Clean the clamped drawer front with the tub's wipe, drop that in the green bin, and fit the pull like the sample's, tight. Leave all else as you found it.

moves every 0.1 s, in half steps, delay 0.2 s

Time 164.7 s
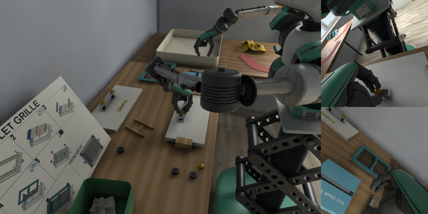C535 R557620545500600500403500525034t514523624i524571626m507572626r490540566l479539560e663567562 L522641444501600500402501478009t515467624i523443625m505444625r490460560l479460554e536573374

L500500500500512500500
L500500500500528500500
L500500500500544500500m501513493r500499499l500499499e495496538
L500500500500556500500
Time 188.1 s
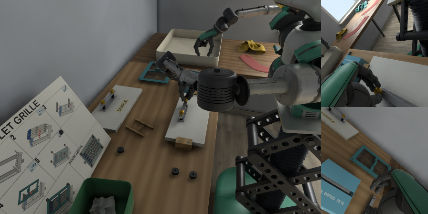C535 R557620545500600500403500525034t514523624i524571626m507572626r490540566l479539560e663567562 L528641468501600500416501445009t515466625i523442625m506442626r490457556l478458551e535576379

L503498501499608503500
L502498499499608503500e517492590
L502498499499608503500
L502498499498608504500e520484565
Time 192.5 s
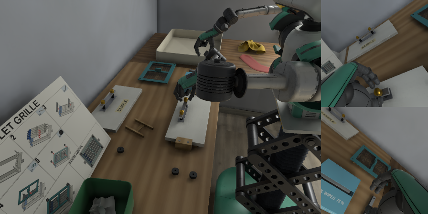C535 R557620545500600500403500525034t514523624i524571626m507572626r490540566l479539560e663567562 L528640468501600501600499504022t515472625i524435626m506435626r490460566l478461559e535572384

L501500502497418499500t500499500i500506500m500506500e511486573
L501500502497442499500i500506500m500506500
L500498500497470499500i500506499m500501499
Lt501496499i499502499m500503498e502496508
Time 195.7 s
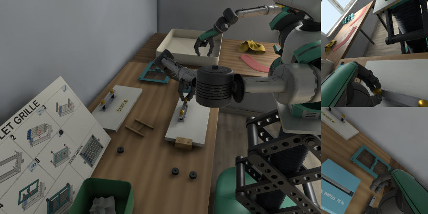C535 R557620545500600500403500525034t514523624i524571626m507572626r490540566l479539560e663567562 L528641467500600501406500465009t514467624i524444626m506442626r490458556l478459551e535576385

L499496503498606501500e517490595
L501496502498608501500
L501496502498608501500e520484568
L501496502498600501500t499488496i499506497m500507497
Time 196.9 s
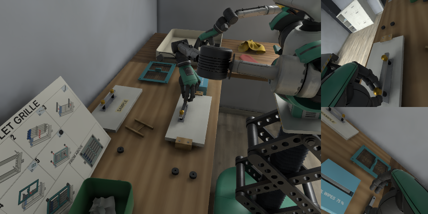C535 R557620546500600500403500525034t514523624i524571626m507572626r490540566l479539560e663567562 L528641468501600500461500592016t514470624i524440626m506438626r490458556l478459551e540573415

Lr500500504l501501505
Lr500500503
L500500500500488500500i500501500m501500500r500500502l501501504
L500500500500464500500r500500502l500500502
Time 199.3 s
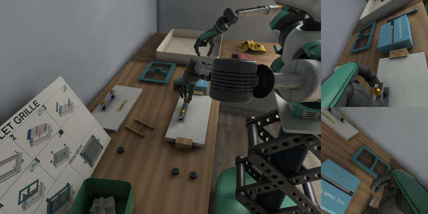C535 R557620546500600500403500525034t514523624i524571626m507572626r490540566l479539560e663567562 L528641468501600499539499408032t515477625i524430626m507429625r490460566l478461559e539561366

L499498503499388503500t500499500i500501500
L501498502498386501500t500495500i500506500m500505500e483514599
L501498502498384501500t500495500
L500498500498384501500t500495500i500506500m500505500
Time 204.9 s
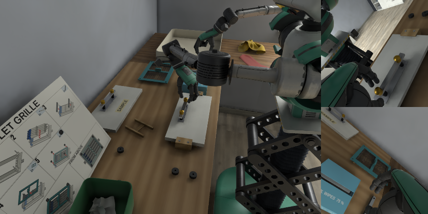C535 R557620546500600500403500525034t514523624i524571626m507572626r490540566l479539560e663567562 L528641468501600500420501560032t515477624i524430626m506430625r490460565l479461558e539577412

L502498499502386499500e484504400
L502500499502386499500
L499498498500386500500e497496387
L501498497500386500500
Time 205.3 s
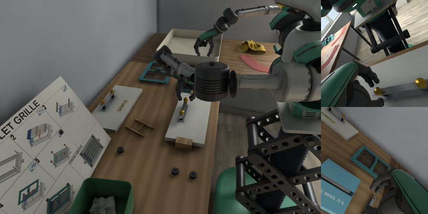C535 R557620545500600500403500525034t514523624i524571626m507572626r490540566l479539560e663567562 L528641468500600500402500481032t515477624i524430626m506430625r490460566l478461559e535579396

L502498499502384499500e512476397
L502500499502392499500
L502500499501406502500e514446442
L503500501501416502500
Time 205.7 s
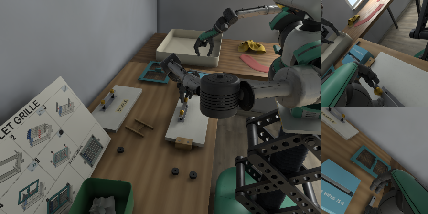C535 R557620545500600500403500525034t514523624i524571626m507572626r490540566l479539560e664567562 L528641468501600499448500415032t515477624i524430626m506430625r490460566l478461559e536577374

L501498502501422502500e511428487
L502500499500430500500
L503500498500436500500e504474500
L502500499500434500500e499522491
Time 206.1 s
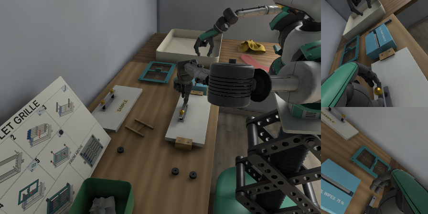C535 R557620545500600500403500525034t514523624i524571626m507572626r490540566l479539560e663567562 L528641468500600499505499400032t515477624i524430626m506430625r490460566l478461559e538564366

L500500500500420500500e494562490
L496498500500406500500
L496500500501394502500
L499498503501388502500t500499500i500502500m500501500
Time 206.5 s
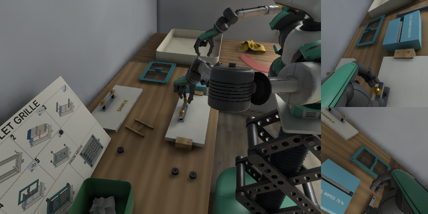C535 R557620545500600500403500525034t514523624i524571626m507572626r490540566l479539560e664567562 L528641467502600499555499416032t515477624i524430626m506430625r490460566l478461559e539566365

L501498502498384501500t500495500i500506500m500505500
L500500500498384501500t500495500i500506500e488522608
L500500500498384501500t500495500i500506500m500505500
L503500501497386499500t500496500i500506500m500505500e503508606
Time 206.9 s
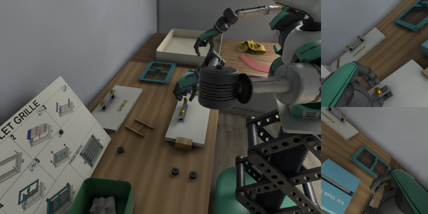C535 R557620546500600500403500525034t514523624i524571626m507572626r490540566l479539560e663567562 L528641468501600501598499482026t515474624i524434626m506433625r490460566l478461559e535573378

L503500501496400498500t500496500i500506500m500505500e508494591
L503498501497420499500t500496500i500507500m500505500e510478571
L502498499497450499500t499500500i500507500m500505500e508478544
Lt500501500i499502499m500505500
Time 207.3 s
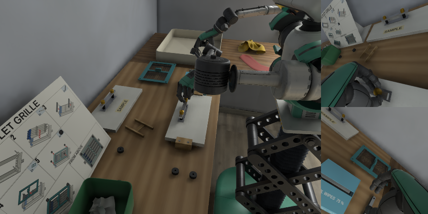C535 R557620546500600500403500525034t514523624i524571626m507572626r490540566l479539560e663567562 L528641468501600501584499555014t515469625i524441626m506439625r490460566l478461559e535575398

L502500499t501494498i499504498m500502499
Lt501486496i498507497m500504497r500500498l501500498
Lt501483495i498510497m500506496r500500497
L502500499500518500500t501486496r500500497l501500497
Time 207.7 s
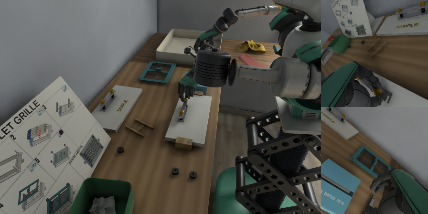C535 R557620545500600500403500525034t514523624i524571626m507572626r490540566l479539560e663567562 L528641468501600500575499566011t515468624i524443626m506442626r490460566l478461559e536572403

L502500499500544500500t501486496r500500497
L499500498500572500500t501488496i498509496r500500497l500500498e493472450
L499500498500596500500t501486495i497510496r500500497l500500498
L500500500500610500500t501483495m500507497r500500497l500500498e497468413
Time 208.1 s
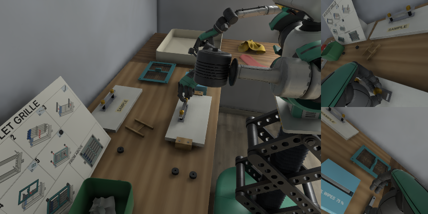C535 R557620546500600500403500525034t514523624i524571626m507572626r490540566l479539560e664567562 L528641468501600500587499549009t515467624i525444626m506442625r490460562l479460556e536571401

L502500499500616500500t502482494r500499497l500499498
L501500497503616501500i498510496l500499498e510480396
L499500498503614501500r500499498l500499498
L500500500502608499500t501483494l500499498e517484420
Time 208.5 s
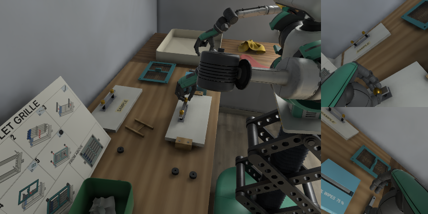C535 R557620546500600500403500525034t514523624i524571626m507572626r490540566l479539560e664567562 L528641468501600499596499473009t515467624i524444626m506442625r490459558l479460553e535565384

L500500500500598500500
L502500499502590499500r499499499e513466476
L500500500502578499500
L500500500502566499500
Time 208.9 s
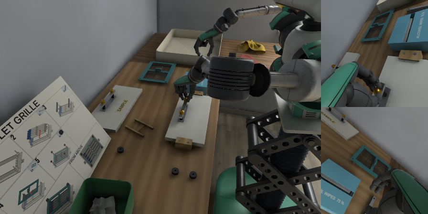C535 R557620545500600500403500525034t514523624i524571626m507572626r490540566l479539560e663567562 L528641468501600499552498414008t515466624i525444626m506441625r490459557l478459551e538562368

L500498500502562499500e498512497
L498498501503564501500t502486496i497509497r500499499
L500498500503570501500t503484495
L500498500502576499500t502482494i497510496e488564512
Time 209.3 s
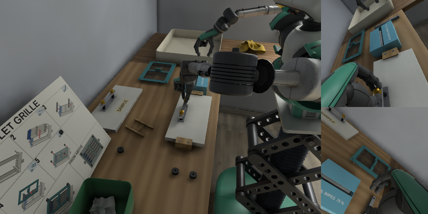C535 R557620545500600500403500525034t514523624i524571626m507572626r490540566l479539560e663567562 L528641468501600499505499400009t514466624i525444626m506441625r490458556l478458551e539559367

L500498500502586499500
L501498502503600501500e485546560
L501498502501610502500
L501498502500616500500
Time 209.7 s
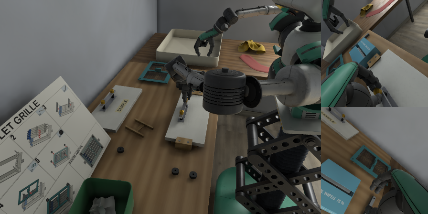C535 R557620545500600500403500525034t514523624i524571626m507572626r490540566l479539560e664567562 L528641467501600500450500413009t515467624i524444626m506441625r490457556l478458551e537571370

L501498502500616500500e495514613
L501498502500616500500
L501498502501616502500e511496610
L501498502499616503500
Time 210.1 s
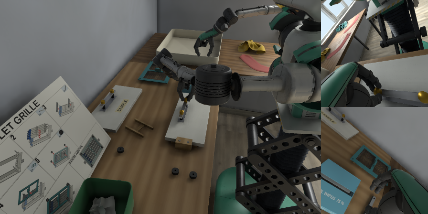C535 R557620545500600500403500525034t514523624i524571626m507572626r490540566l479539560e663567562 L528641467501600501403501478009t515467624i524444626m506442625r490457556l478458551e535577389

L501498502499616503500e521488585
L501498502499616503500
L501498502498606504500t500490497i499506498m500504498e517480551
L503498501498586504500t500499500i500501500m500501500
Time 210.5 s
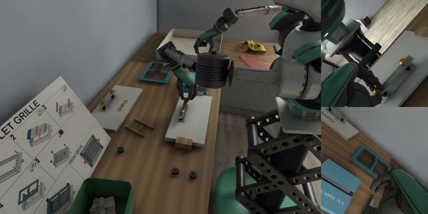C535 R557620545500600500403500525034t514523624i524571626m507572626r490540566l479539560e663567562 L528641468502600501412501548009t516467624i524443626m506442625r490457556l478458551e538576408

L502498499497560502500t500501500i500499500m500499500
L500498500498530501500t499501500i499499500m500498500
Lt499501500i499498500m500497500
Lt499502500i499498500m500497500
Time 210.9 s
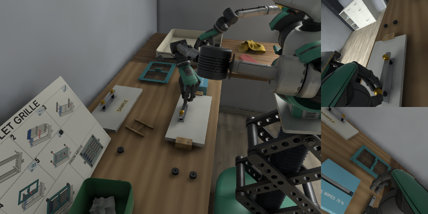C535 R557620546500600500403500525034t514523624i524571626m507572626r490540566l479539560e663567562 L528641468502600500460501591013t516469625i525442626m506441625r490457556l478458551e540573415

Lt499508500i500489499m500493500r500501502l500501501
Lt499508500i500487498m500491500r500502506l501502505
Lt500505500i500491499r500501504l500501504
Li500498500r500502504l500501503
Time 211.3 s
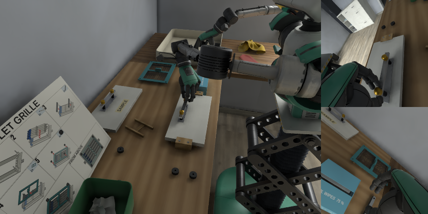C535 R557620546500600500403500525034t514523624i524571626m507572626r490540566l479539560e664567562 L528641468501600500461500592024t515474625i524434626m506435625r490458557l478459552e540573415

L500498500500488500500r500501505l500500502
L500498500500466500500
L500500500500436500500r500499503l501500502
L499500498500410500500
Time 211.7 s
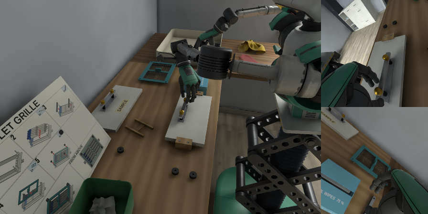C535 R557620546500600500403500525034t514523624i524571626m507572626r490540566l479539560e664567562 L528641468501600500455500589032t515477625i524429625m506430625r490460564l478460556e540573415

L499500498500394500500r500500501l500500502e484518451
L499500498500388500500l500500502
L502498499500386500500e481508414
L502498499500386500500
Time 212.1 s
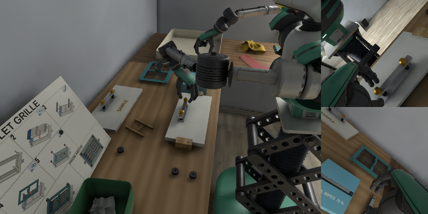C535 R557620546500600500403500525034t514523624i524571626m507572626r490540566l479539560e664567562 L528641468500600500409500542032t515477625i524430625m506430625r490460566l478460558e538577409

L500498500502386499500e489500392
L499500498502386499500
L501498497502386499500e506486389
L502500499502386499500
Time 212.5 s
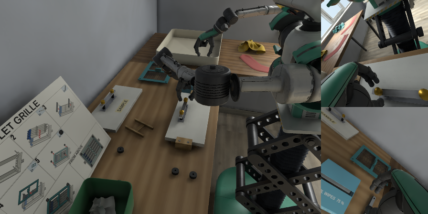C535 R557620545500600500403500525034t514523624i524571626m507572626r490540566l479539560e663567562 L528641468500600499408500462032t515477625i524430625m506430625r490460566l478460560e535579390

L502500499500392500500
L503500501500404500500e514446442
L501498502501416502500
L500500500501424502500e512422488
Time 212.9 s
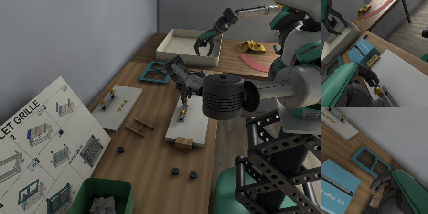C535 R557620545500600500403500525034t514523624i524571626m507572626r490540566l479539560e663567562 L528641468501600499455499411032t515477625i524430625m506430625r490460566l478460560e537575370

L502500499500430500500e510436497
L503500498500436500500e505474497
L502502499500436500500e499520491
L498498501500422500500e494556494
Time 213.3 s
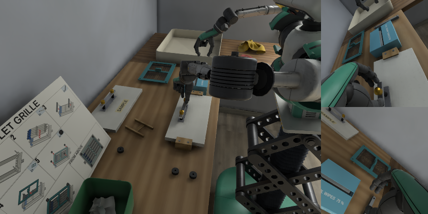C535 R557620546500600500403500525034t514523624i524571626m507572626r490540566l479539560e663567562 L528641468501600499515499401032t515477625i524430625m506430625r490460566l478460560e539560366

L497498499500408500500e490562511
L497498499501396502500
L498498501499390503500t500499500e481522570
L499498503498386501500t500494500i500505500m500505500
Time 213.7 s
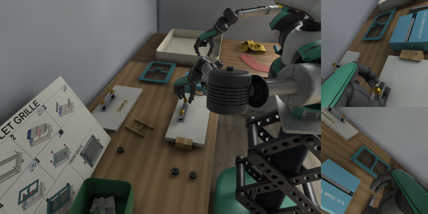C535 R557620545500600500403500525034t514523624i524571626m507572626r490540566l479539560e663567562 L528641467502600500567499426032t515477625i524430625m506430625r490460566l478460560e538568366

L501500502498384501500e487518606
L501500502498384501500t500495500i500505500m500505500
L503500501497386499500t500495500i500505500m500505500e502514604
L503500498497400499500t500496500i500505500m500505500e507498589
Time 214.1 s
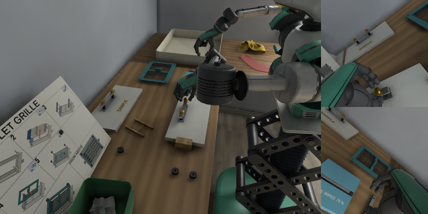C535 R557620546500600500403500525034t514523624i524571626m507572626r490540566l479539560e663567562 L528641468501600501600499499023t515472625i524434625m506434625r490460566l478460560e535573382

L502498499497418499500t500495500i500505500m500505500e509482569
L500498500497448499500t500499500i500505500m500505500
L500498500497476499500t500500499i500505500m500505500
Lm500500499
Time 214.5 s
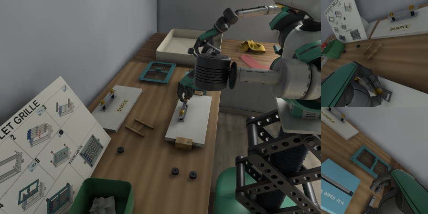C535 R557620546500600500403500525034t514523624i524571626m507572626r490540566l479539560e663567562 L528641468501600501579499561013t515468625i524440626m506440625r490460566l478460560e536574400

L502500499t501489497i499503498m500503498r500500499l501500499
Lt502482495i498505497m499506497r500500497l501500497
Lt502481494i498506497m499507497
L500500500500506500500t501486496m500506498r500500497l501500497
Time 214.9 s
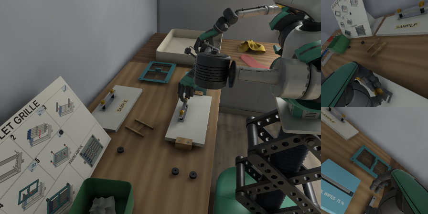C535 R557620545500600500403500525034t514523624i524571626m507572626r490540566l479539560e663567562 L528641468501600500575499566011t515468624i524442625m506441625r490460565l479460559e536574403

L499500498500526500500r500500497e497484483
L499500498500552500500r500500497l500500498
L499500498500580500500t501485496r500500497l500500498
L499500498502598499500r500500497l500500498e494470420
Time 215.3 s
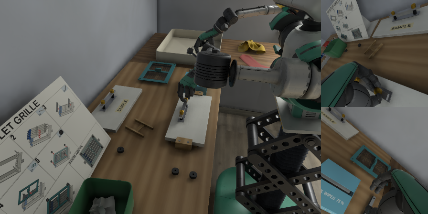C535 R557620546500600500403500525034t514523624i524571626m507572626r490540566l479539560e664567562 L528641468501600500583499555010t515467624i524442625m506442625r490460561l479460555e536573402

L499500498502606499500t501483495i499508498m499507497l500499498
L500500500500608500500t502481493i498509497m499508496r500499498l500499498e503476405
L498502501501608502500e510480408
L498502501502608499500t501481493r500499499l500499499
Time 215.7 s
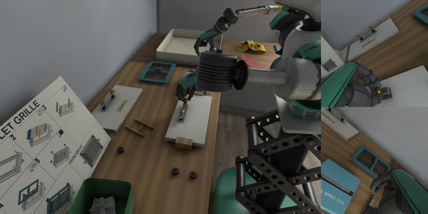C535 R557620545500600500403500525034t514523624i524571626m507572626r490540566l479539560e664567562 L528641468501600500599499488009t515466625i524441625m506442625r490460558l479460553e535567387

L500500500502606499500r499499499l500499499e517488424
L500502500502602499500e517470450
L500502500502588499500
L500500500502572499500t501482494r500498499
